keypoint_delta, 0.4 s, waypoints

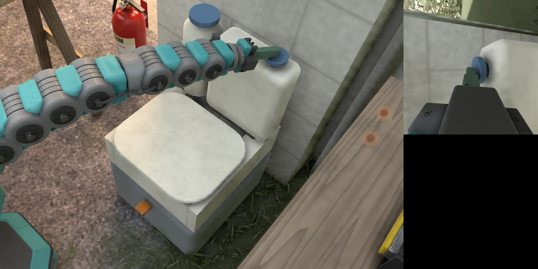R 252 708 775, 85 26 46, -23 97 -12, 0. Camera 1447, 6 82 57, 100 -7 0

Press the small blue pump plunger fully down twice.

R503475502499505499499505498
